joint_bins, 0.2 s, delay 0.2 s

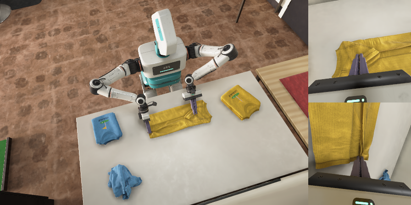R joints 120 57 -123 130 -118 64 -11, 495 -234 20, 58 0 -82, 82 1 58, 3. L joints 129 28 -127 136 -119 66 115, 451 124 30, 64 1 -77, 2 -100 0, 3. Torso joints 201. Base. Camera 1015 -242 1344, -49 7 -87, 26 96 -7

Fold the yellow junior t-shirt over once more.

130 132 129 131 129 128 126 47 128 128 128 128 129 128 127 53 128 128 128 128
